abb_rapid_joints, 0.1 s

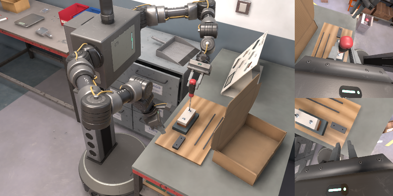R joints 104 47 -107 136 -64 -20 -36, 462 -223 148, 37 22 -90, 53 -85 1, 22. L joints 98 34 -94 109 -42 16 -97, 503 26 242, -2 -72 -69, -100 2 0, 32. Torso joints 775. Base. Camera 813 -1037 1114, -35 66 -66, 88 47 0
T_ROB_R: MoveAbsJ [103.8,46.6,-107.5,136.3,-63.9,-19.8,-36.1], vmax, fine, tool0;
T_ROB_R: g_MoveTo 22.2;
T_ROB_L: MoveAbsJ [97.9,33.8,-94.1,109.4,-41.8,15.8,-96.6], vmax, fine, tool0;
T_ROB_L: g_MoveTo 32.2;
Set_torso [775.1];
Set_base [0.0,0.0,0.0];

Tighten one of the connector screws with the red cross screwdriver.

T_ROB_R: MoveAbsJ [103.8,46.6,-107.5,136.1,-63.8,-19.7,-36.3], vmax, fine, tool0;
T_ROB_L: MoveAbsJ [98.1,32.3,-95.2,105.4,-42.6,21.7,-102.3], vmax, fine, tool0;
T_ROB_L: g_MoveTo 19.7;
